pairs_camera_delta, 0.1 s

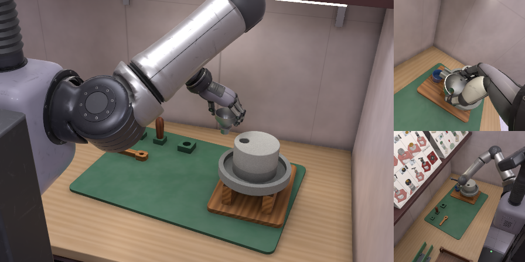R 72 -43 1144, 10 62 77, 94 19 -28, 52, tips 13 10 105, 18 76 107, 3 74 106, -11 72 102. Base. Camera 764, 2 -86 -52

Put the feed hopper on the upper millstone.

position x=+34 y=+2 z=-58 rotation rx=-0.6 ry=+3.0 rz=+1.8 grip=-15 thumb thumb_x=-1 thumb_y=+11 thumb_z=-1 index index_x=+0 index_y=-1 index_z=+0 middle middle_x=+1 middle_y=-10 middle_z=-1 ring ring_x=+0 ring_y=+1 ring_z=+0 | base forward=+0 left=+0 turn_left=+0.0
